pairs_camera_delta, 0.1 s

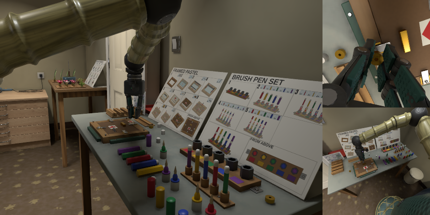R -117 27 1077, -2 98 20, -99 -5 13, 16. Camera 1124, 2 -98 -21

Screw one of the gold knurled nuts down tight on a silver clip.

position x=+0 y=+6 z=+1 rotation rx=+0.0 ry=-1.7 rz=-0.4 grip=-16
